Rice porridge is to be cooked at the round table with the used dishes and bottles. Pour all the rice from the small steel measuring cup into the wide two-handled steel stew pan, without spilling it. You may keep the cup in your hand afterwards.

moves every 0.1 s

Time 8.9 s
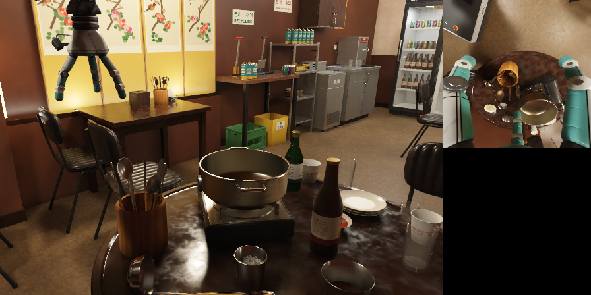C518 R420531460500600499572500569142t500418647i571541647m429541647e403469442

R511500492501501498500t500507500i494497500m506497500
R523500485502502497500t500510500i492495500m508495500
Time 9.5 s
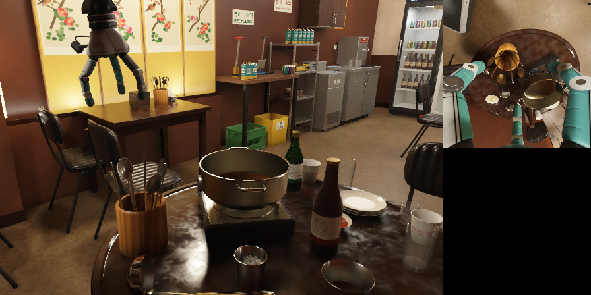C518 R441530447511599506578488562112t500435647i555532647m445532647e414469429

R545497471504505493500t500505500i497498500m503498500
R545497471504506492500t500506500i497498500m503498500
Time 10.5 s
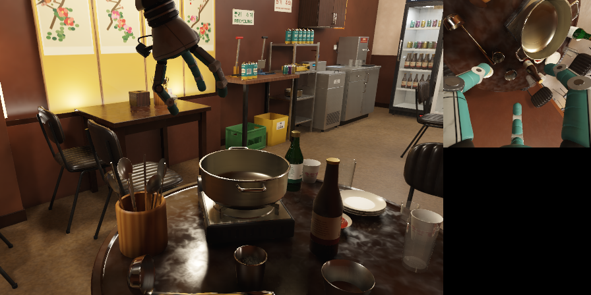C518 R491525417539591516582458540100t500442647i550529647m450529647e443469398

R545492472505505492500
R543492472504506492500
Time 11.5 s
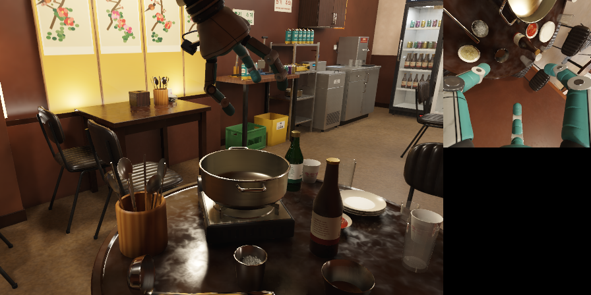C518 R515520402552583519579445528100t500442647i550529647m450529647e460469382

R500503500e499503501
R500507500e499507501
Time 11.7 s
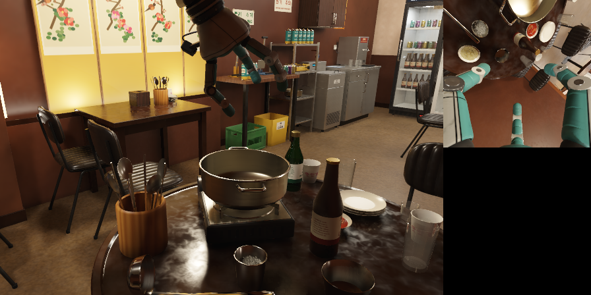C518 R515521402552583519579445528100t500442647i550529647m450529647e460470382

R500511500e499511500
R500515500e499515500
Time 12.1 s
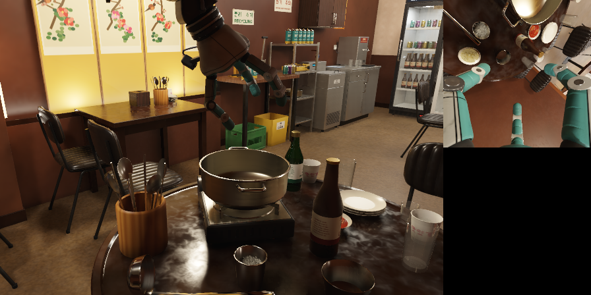C518 R515528402552583519579445528100t500442647i550529647m450529647e460476382

R500526500e502522501
R500528500e504522502
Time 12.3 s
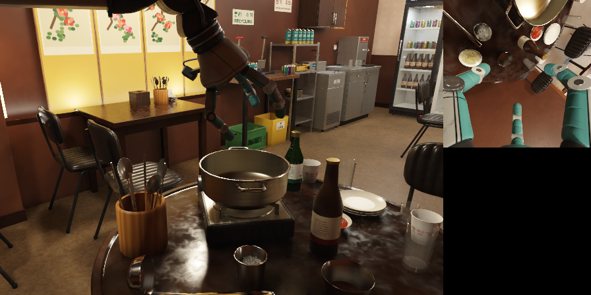C518 R515534402551584519579446528100t500442647i550529647m450529647e460481383

R500528499500500499500e503522501
R500527499e502522501
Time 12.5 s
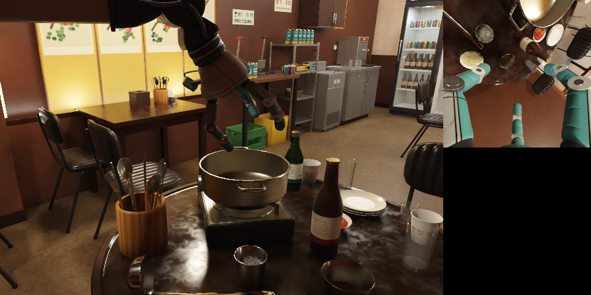C518 R515539402551584518579446528100t500442647i550529647m450529647e461486383

R500526500e501522500
R500525500e500522500
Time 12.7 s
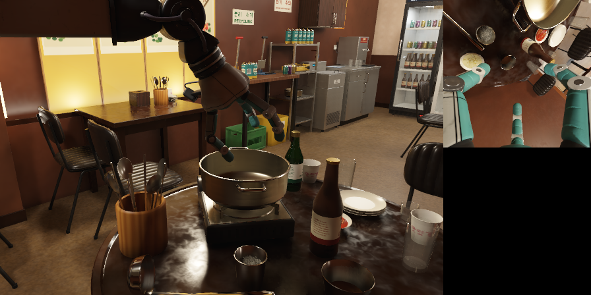C518 R515544402551584518579446528100t500442647i550529647m450529647e461491383

R500527500e501522501
R499527500e501522501
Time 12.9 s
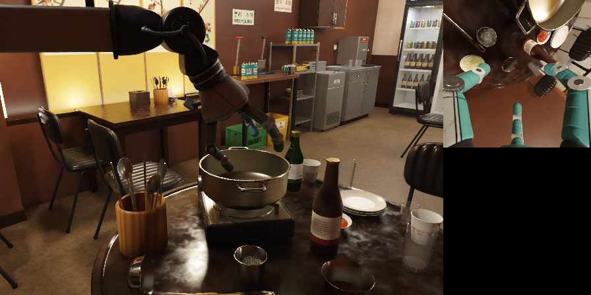C518 R515549402551584518580446528100t500442647i550529647m450529647e461496383

R500527500e501522501
R500527500e501522500
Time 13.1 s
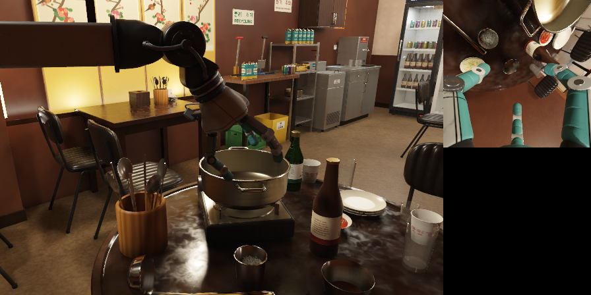C518 R515554402550584518580446528100t500442647i550529647m450529647e461501383

R500527500e501522500
R500527500e500522500
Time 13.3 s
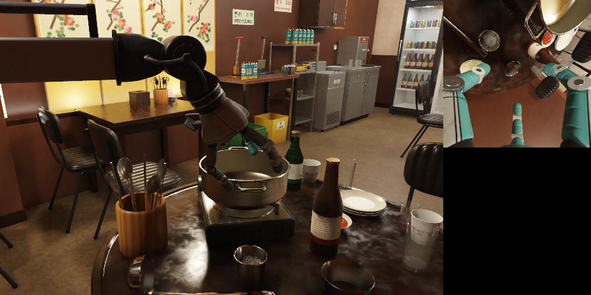C518 R515559402550585518580447528100t500442647i550529647m450529647e461506383

R500527500e500522500
R500526500e500522500
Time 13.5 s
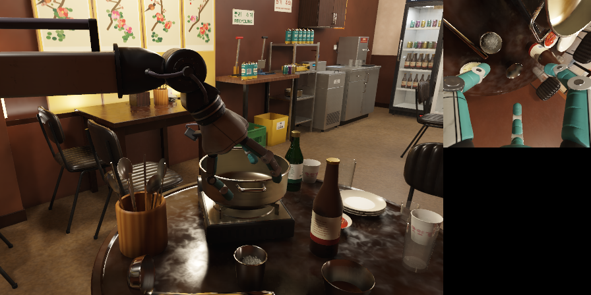C518 R515564402550585518580447528100t500442647i550529647m450529647e461511383

R500526500e500522500
R499525500e499522500
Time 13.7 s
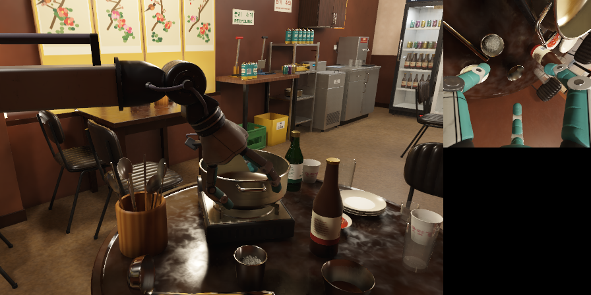C518 R515569402551584518579446528100t500442647i550529647m450529647e461516383

R499526500e500522500
R500526500e501522500
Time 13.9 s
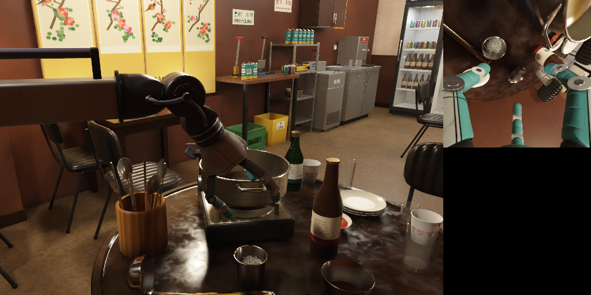C518 R515574402551584518579446528100t500442647i550529647m450529647e460521383

R500526500e501522500
R500526499e501522500
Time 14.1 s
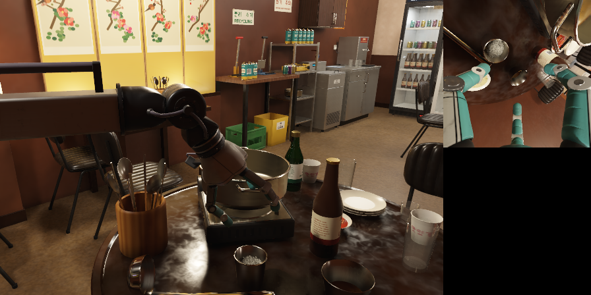C518 R515579402551584518579446528100t500442647i550529647m450529647e461526383

R500526499e501522500
R500526500e501522500
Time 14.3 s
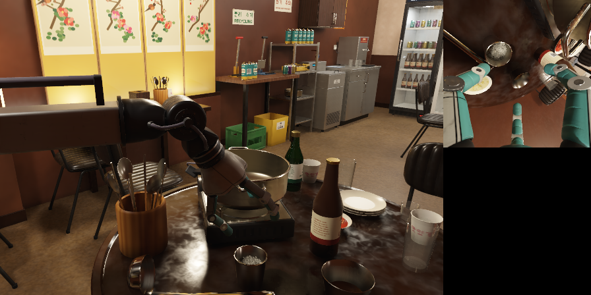C518 R515584402551584518579446528100t500442647i550529647m450529647e461531383

R500525500e500522500
R500521500e498522499
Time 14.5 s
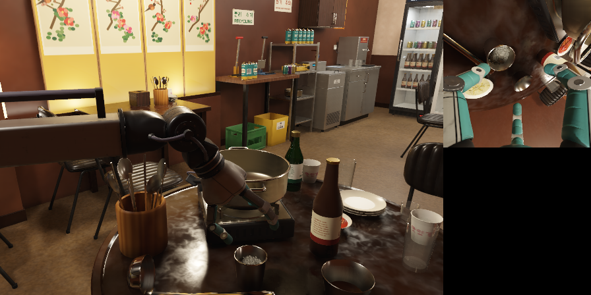C518 R515589402551584518579446528100t500442647i550529647m450529647e460536383

R500516500e497518499
R500510500e499511500
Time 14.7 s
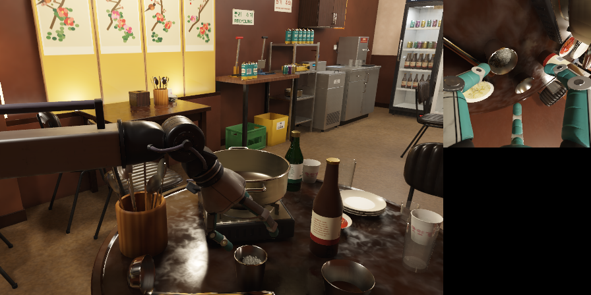C518 R515592402552583519578445528100t500442647i550529647m450529647e460540383

R500504500e500505500
hold
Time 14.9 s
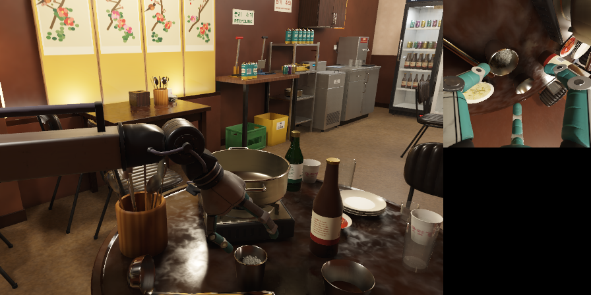C518 R515593402552583519578445528100t500442647i550529647m450529647e460541383

hold
R500500500
R500505500e500505500
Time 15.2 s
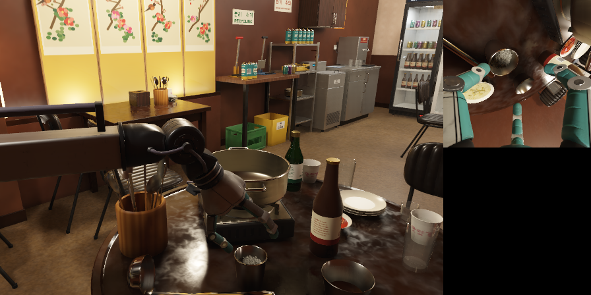C518 R515593402552583519579445528100t500442647i550529647m450529647e460541383

R500512500e500513500
R500520500e501519500
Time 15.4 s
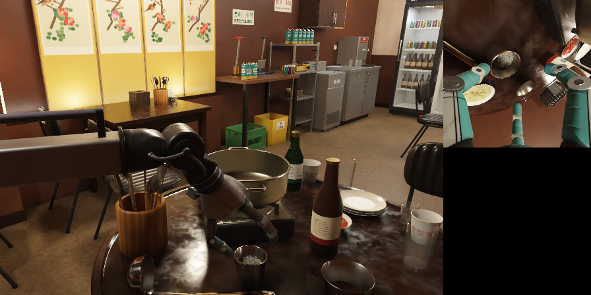C518 R515596402552583519578445528100t500442647i550529647m450529647e460544383

R500526500e502522501
R500529500e503523501
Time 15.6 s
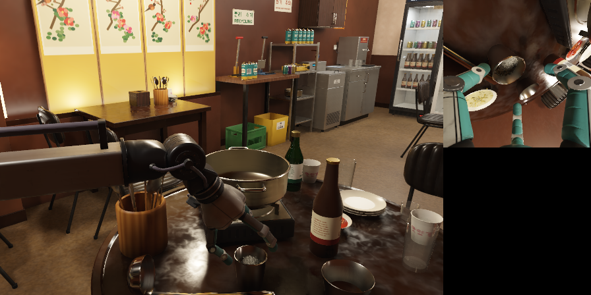C518 R515602402551584518579446528100t500442647i550529647m450529647e460549383

R500528500e502522501
R499527500e501522500
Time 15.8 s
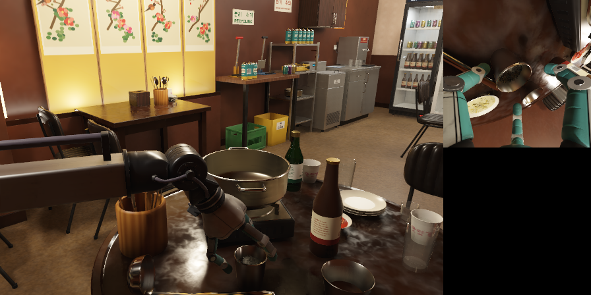C518 R515607402551584518579446528100t500442647i550529647m450529647e461554383

R499526499e500522500
R500522500e498522499
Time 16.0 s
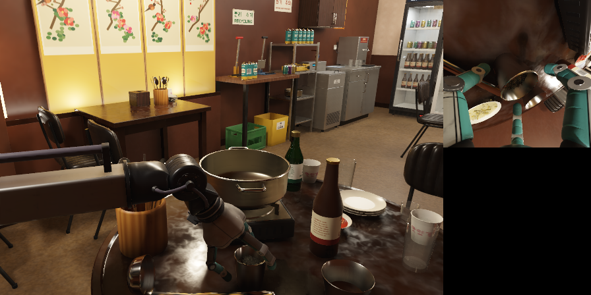C518 R515612402551584518579446528100t500442647i550529647m450529647e461559383

R500514500e497516499
hold
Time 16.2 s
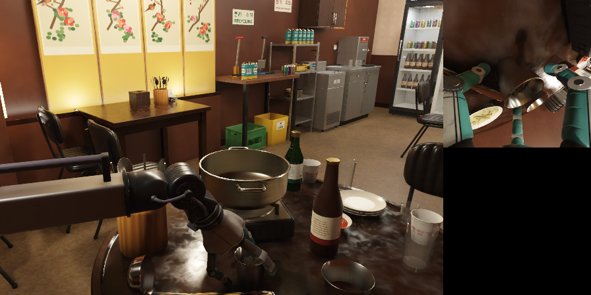C518 R515614402552583519579445528100t500442647i550529647m450529647e460563383

hold
hold
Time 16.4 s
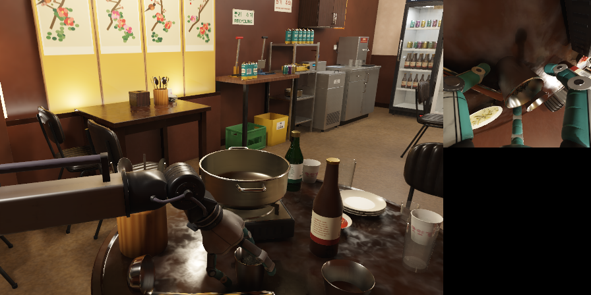C518 R515614402552583519578445528100t500442647i550529647m450529647e460563383

hold
hold
R502500501t500505500i498498500m502498500
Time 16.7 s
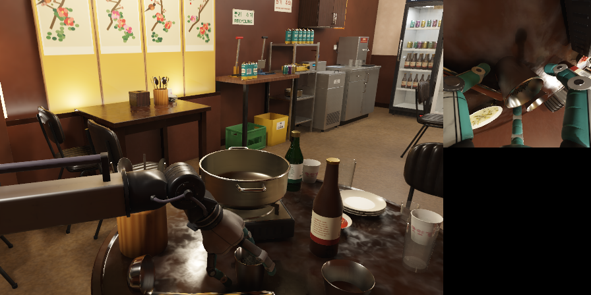C518 R515614402552583519578445528100t500442647i550529647m450529647e460563383

R503500502t500509500i495497500m505497500
Rt500511500i492495500m508495500
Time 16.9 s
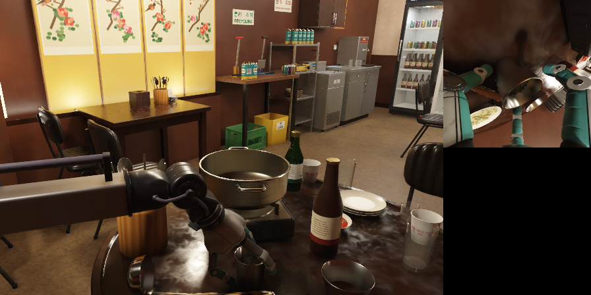C518 R516614402552583519579445528091t500448647i547527647m453527647e460563383

Rt500509500i491495500m509495500
Ri490494500m510494500
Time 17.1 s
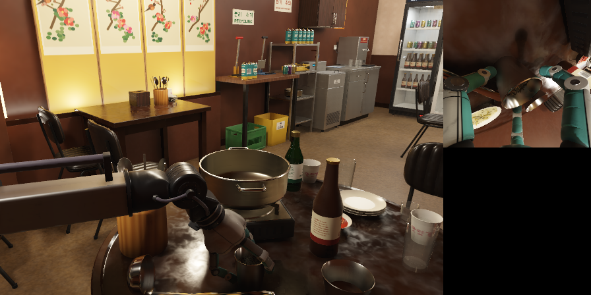C518 R516614402552583519579445528079t500454647i542524647m458524647e461563383

Rt500506500i490494500m510494500
Rt500508500i490494500m510494500
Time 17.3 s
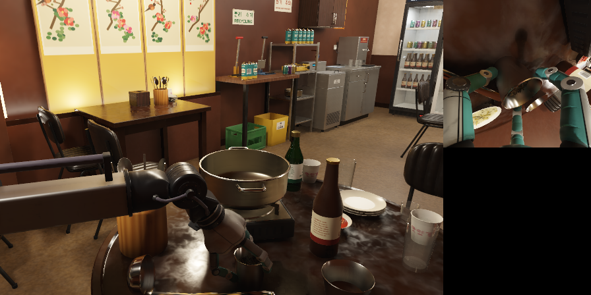C518 R516614402552583519579445528068t500456647i536521647m464521647e461563383

Rt500510500i495497500m505497500
Rt500505499i493496498m506496498
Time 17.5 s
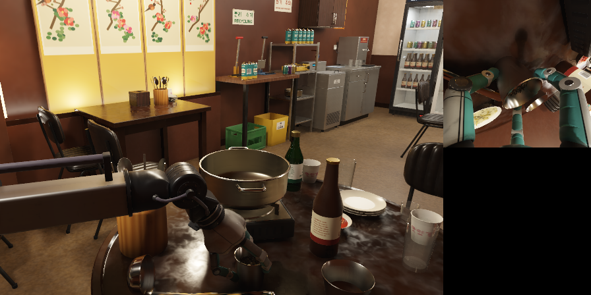C518 R516614402552583519579445528066t500458647i535521647m465520647e460563383

Rt500518495i477486492m523487492
Rt500530489i464479482m536479482
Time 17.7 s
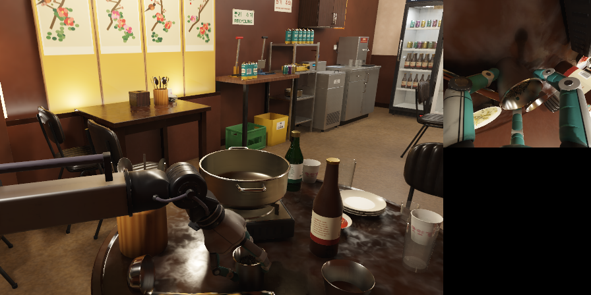C518 R516614402552583519579445528057t500459647i530518646m470518646e461563383

Rt500533487i462477479m538478479
Rt500533487i466479480
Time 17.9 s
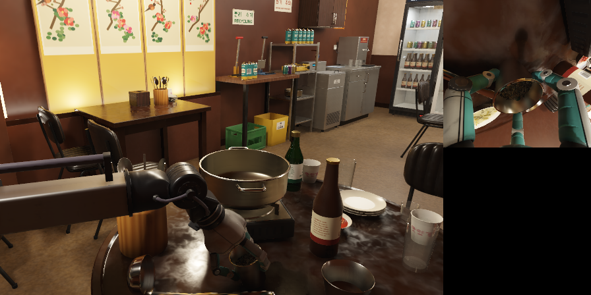C518 R516614402552583519579445528054t500460646i528517645m473517645e461563383

hold
Ri466479481
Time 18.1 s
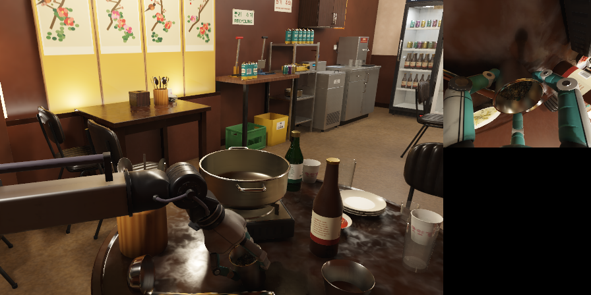C518 R516614402552583519579445528054t500460646i528518645m473517645e461563383

Rm533479481
hold
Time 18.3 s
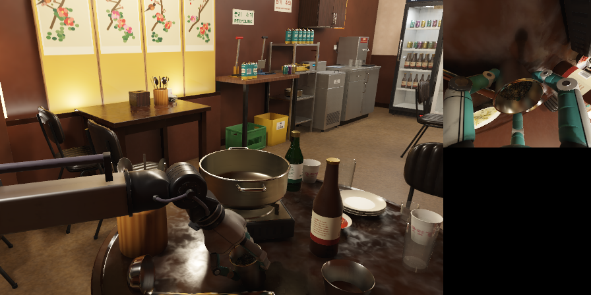C518 R516614402552583519579445528054t500460646i528518645m472517645e461563383

hold
hold
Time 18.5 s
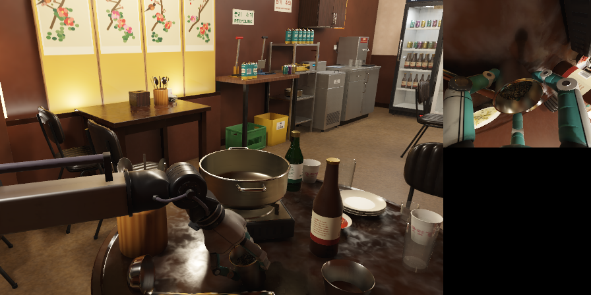C518 R516614402552583519579445528054t500460646i528518645m472517645e461563383

R500497500
R500491500e500492500
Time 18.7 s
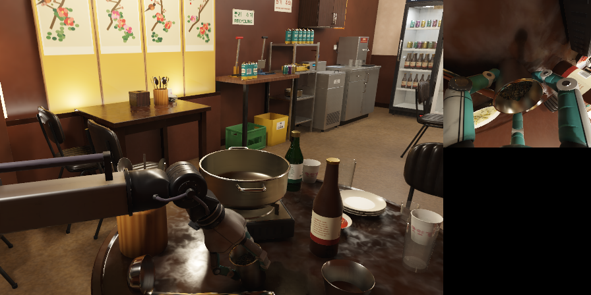C518 R516613402552583519578445528054t500460646i528518645m472517645e461563383

R500484500e500484500
R500477500e498480499
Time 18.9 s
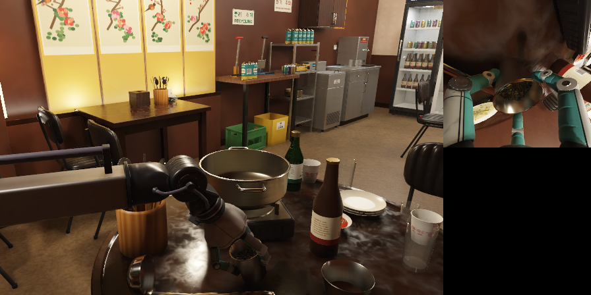C518 R516610402552583519578445528054t500460646i528518645m472517645e461559383

R499471500e496478498
R499470499e496478498
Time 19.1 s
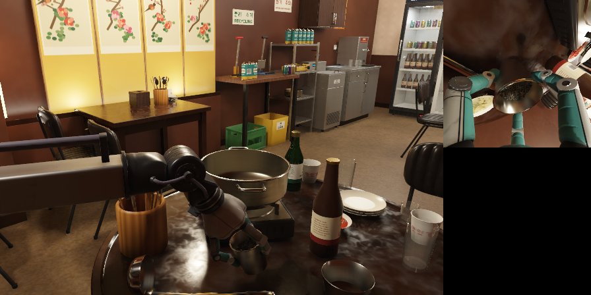C518 R516604402554582519578443528054t500460646i528518645m472517645e460554383

R500472499e498478499
R500473500e500478500
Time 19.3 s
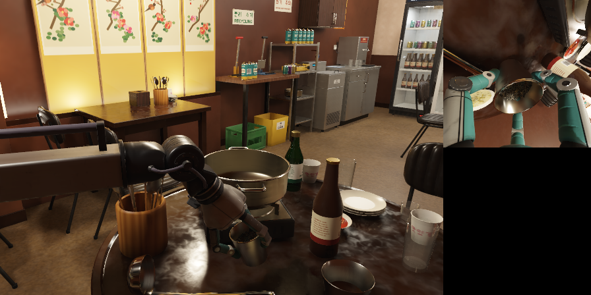C518 R516599402554582519577443528054t500460646i528518645m472517645e460549383

R500473500e499478500
R500474500e500478500
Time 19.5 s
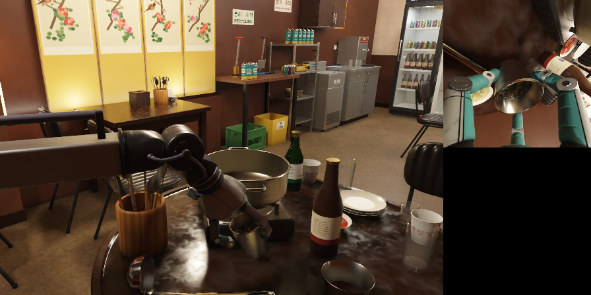C518 R516594402554582519577443528054t500460646i528518645m472517645e460544383

R500473500e500478500
R499473500e499478500
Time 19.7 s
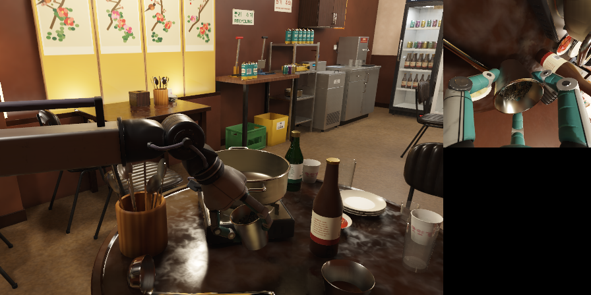C518 R516589402554582519577443528054t500460646i528518645m472517645e460539383

R499477500e501478501
R500484500e504481501
